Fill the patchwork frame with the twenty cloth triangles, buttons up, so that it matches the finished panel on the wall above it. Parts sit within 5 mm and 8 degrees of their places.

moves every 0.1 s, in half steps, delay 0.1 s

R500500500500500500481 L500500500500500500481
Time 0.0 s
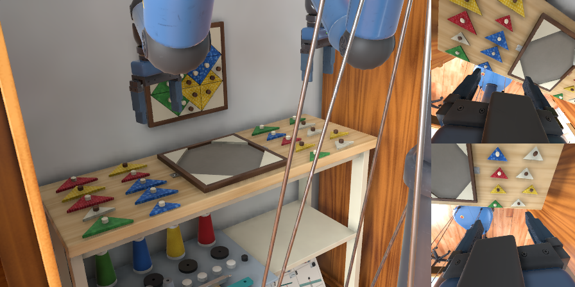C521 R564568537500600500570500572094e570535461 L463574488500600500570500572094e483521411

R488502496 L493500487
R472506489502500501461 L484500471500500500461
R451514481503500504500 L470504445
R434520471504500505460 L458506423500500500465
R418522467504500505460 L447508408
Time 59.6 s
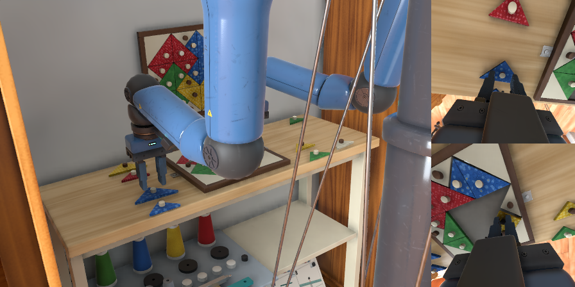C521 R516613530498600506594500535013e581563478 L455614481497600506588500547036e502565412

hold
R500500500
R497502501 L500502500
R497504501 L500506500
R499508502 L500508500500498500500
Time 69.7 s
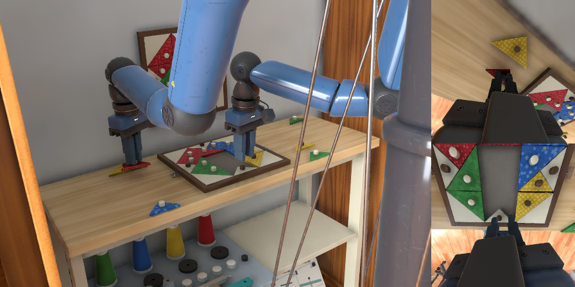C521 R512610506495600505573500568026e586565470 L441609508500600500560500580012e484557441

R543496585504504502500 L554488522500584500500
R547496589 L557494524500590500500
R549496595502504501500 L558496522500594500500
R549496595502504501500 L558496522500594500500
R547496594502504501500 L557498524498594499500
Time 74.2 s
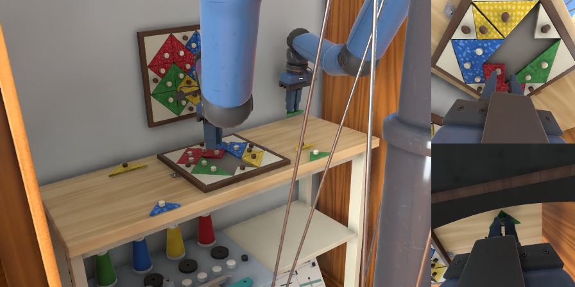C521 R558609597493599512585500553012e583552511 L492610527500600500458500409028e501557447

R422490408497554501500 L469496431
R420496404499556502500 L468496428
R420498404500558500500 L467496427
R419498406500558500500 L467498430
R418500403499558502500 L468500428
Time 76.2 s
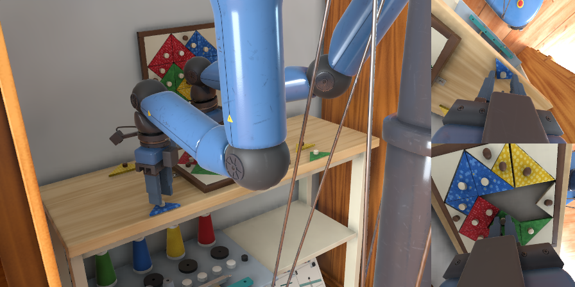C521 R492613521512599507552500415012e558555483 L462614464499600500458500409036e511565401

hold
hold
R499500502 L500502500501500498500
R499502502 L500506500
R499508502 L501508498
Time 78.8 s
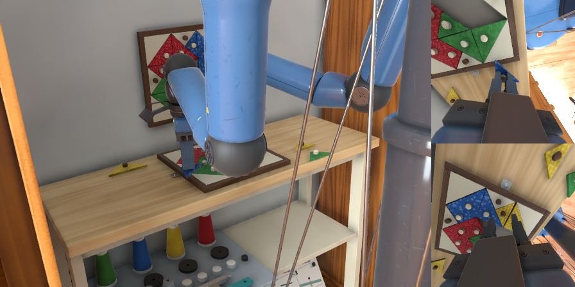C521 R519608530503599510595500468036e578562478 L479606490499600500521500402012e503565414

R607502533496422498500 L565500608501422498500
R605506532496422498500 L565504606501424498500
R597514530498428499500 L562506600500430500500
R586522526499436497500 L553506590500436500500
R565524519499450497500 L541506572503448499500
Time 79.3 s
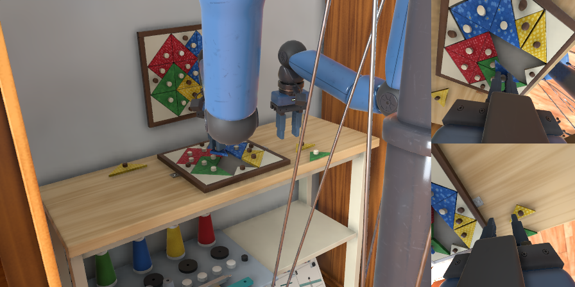C521 R547610539496600507593501537036e593565470 L496607518499600499579500439012e502561437

R543522512499466497500 L528508549503464499500
R522512505501482498500 L514524524501480498500
L503538506
L498528499
R500500500
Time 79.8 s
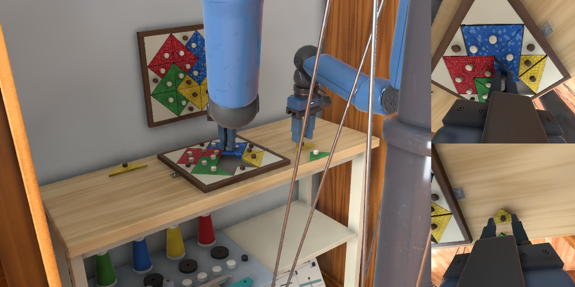C521 R555614541496600506583500556036e595565468 L502612527500600499591499459012e504556447

L500500500
hold
hold
hold
R498502499 L498500499
R500504500 L498504499500502500500
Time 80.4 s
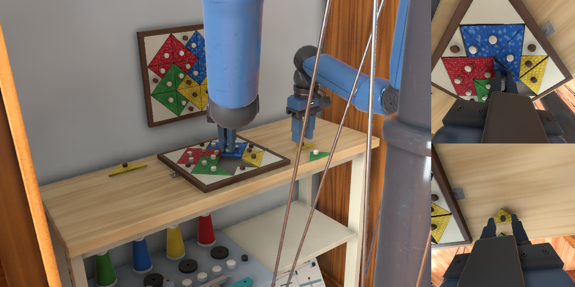C521 R556614541496600506583500556036e595565468 L502614527500600500591500459012e504557447

R500506500498500499500 L500510500
R500506500498500499490 L500512500
R500508500 L500510504
R500510500500500500484 L499510506
R501508498 L499504506
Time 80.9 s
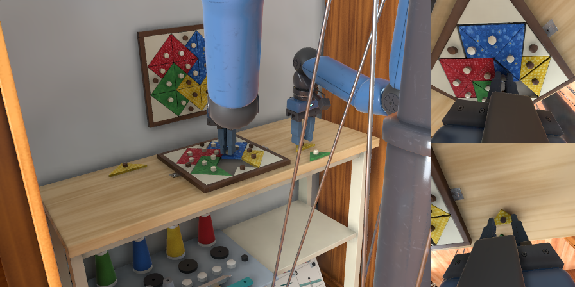C521 R555616541496600505583500556036e595565468 L502615527500600500591500458012e504556448

R501506498500500500464 L499502502502500501510
hold
hold
hold
R500498500 L499496502
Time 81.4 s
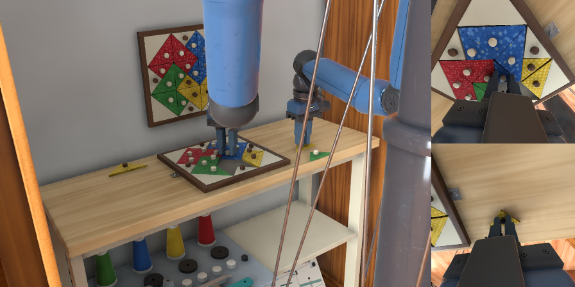C521 R556617541496600505583500556012e595565468 L501616528500600500591500458022e504556448

R500476500 L500474500
R496454500 L496456500500498500513
R482452495 L480466496500492500500
R465466485 L458486493501484498500
R436476475500502500500 L430494491504472497500
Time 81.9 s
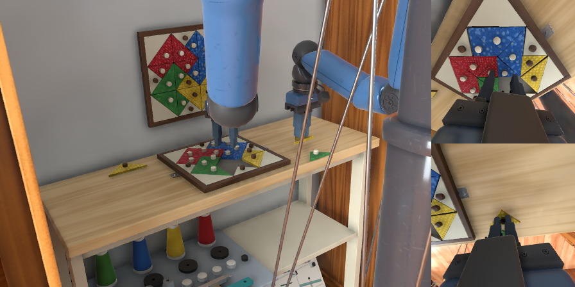C521 R554610541496600506583500556012e595565469 L499610528500600501592500460035e503556448

R413482467 L408494489505464498500
R398490461 L393494488505458498500
R390496456499502502500 L386496488506454501500
R387500452 L382498486506454501500
R391502454499502502500 L382498486506454501500
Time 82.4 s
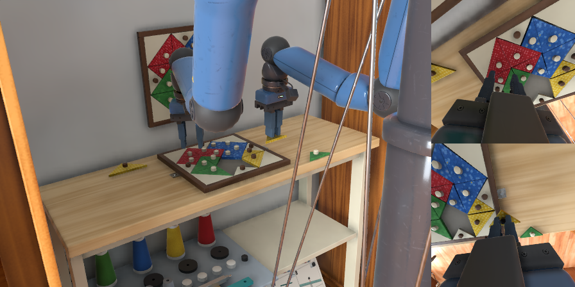C521 R530606531497600506584499555012e588565473 L474609525501600505600500494035e495557445

R395504459 L382500486506454501500
R404506464499502502500 L384504487507454504500
R423506470 L391512487505458503500
R446508478 L405520487505462503500
R474524488 L428522491504470505500
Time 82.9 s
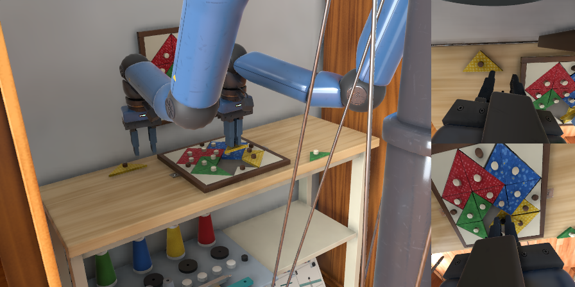C521 R503607521497600506585500553012e574561478 L442610522496599511593499536035e484554446

R495538497502502501500 L451520494503480504500
R502528501 L477510497
L494502499
L502500501500500500500
hold
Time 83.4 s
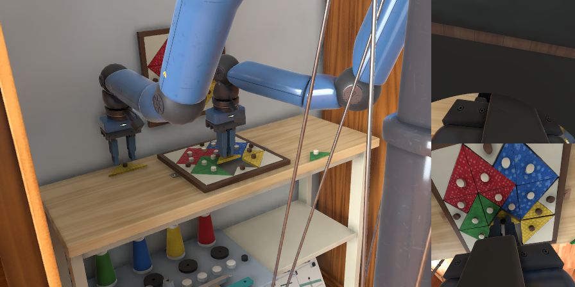C521 R500613519496600506585500552012e572561478 L430614520493599512586500551035e479553447

hold
R500502500 L500502500
R500504500 L502506501
R500508500 L502506501
R500512500 L503508499500498500490
R499510502 L503510499
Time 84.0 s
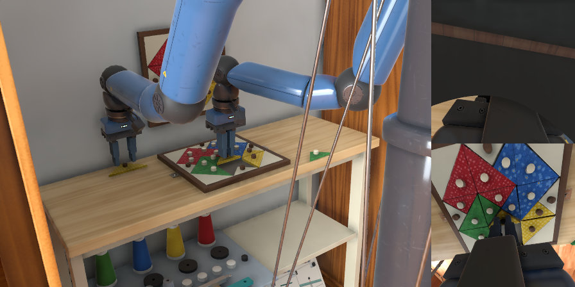C521 R500614519496600506585500552012e572561478 L431615520493599512586500551035e479552447

R498506504 L501510498500500500484
R498502504 L500508500
R499502502500500500510 L500506500500500500470
hold
hold
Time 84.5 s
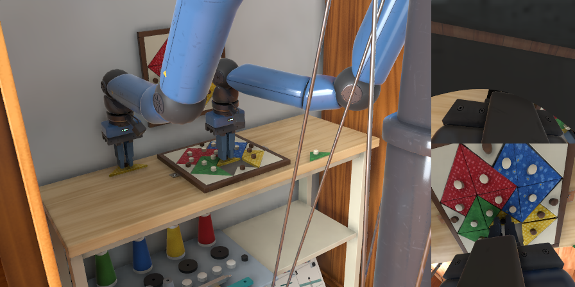C521 R500616520496600506585500552012e572561478 L431618520493599512586500551013e479552447

hold
R499496502 L500496500
R500476500 L500474500
R504456500500500500514 L503452499500502500500
R518468501 L520454497500506500500
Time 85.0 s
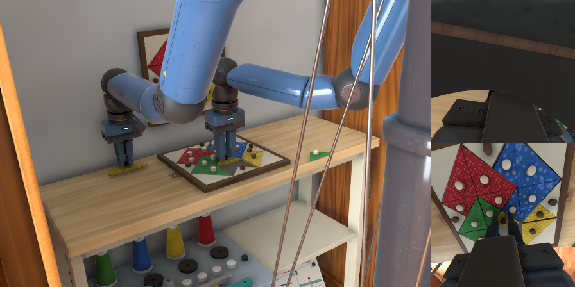C521 R499614520496600506585500552022e572561478 L431615520493599512586500552012e479553447

R533488502500502500500 L543468496500512500500
R553496503498504499500 L574478494500522500500
R570494506496506498500 L600482492500528500500
R581494505496508498500 L616488492500532500500
R588494505498508499500 L626494491500536500500
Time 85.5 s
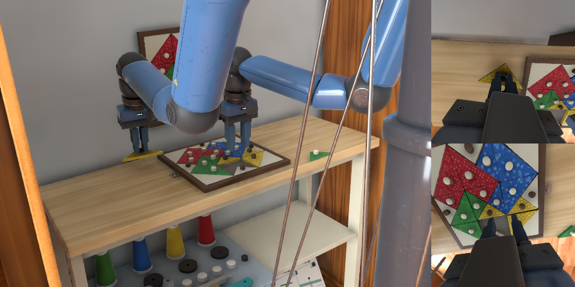C521 R508609521497600505586500551036e579563476 L443607519494599513592500540012e487557441

R588496505498508499500 L628498490500536500500
R587498506497508496500 L629500488498536499500
R587500506497508496500 L631502489499538497500
R589502507496508498500 L627504492501538498500
R589504507498506499500 L620506492500534500500
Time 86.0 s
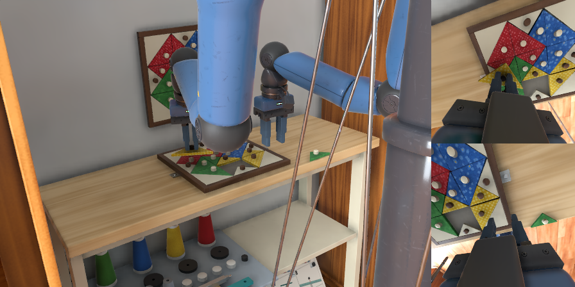C521 R532608522498600503590500544036e593565468 L478606516498599514600501508012e500562431

R587506506499506497500 L611508492498530499500
R579514506497508496500 L586508492499524497500
R568522505 L559508496501518498500
R551524503498504499500 L530524500
R535520503 L509538500
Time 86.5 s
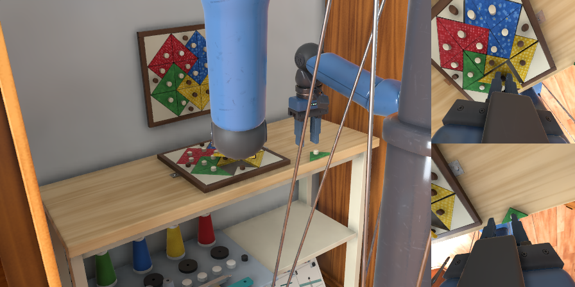C521 R556611524499600500593500538036e601565458 L506608514502599513598500479012e505563427

R517512502501502498500 L500528500
hold
hold
hold
R502502501 L500502500
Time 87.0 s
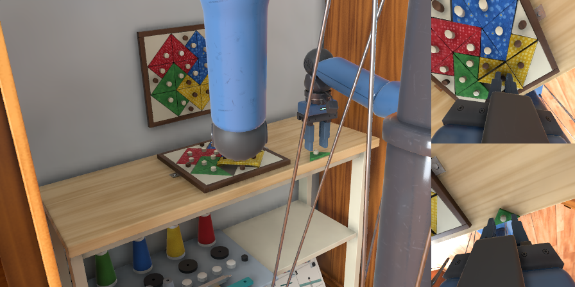C521 R562614524500600500593500536036e602565456 L509613514503599514597500477012e505564426

R502506501 L500504500
R501506498 L500508500
R501506498500502500490 L501512498
R500508500 L502510501
R500510500500500500484 L501506503
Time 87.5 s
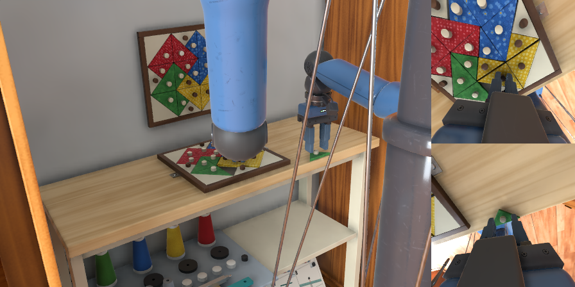C521 R562616525500600500594500535036e602565456 L509616514503599513597500477012e506564426

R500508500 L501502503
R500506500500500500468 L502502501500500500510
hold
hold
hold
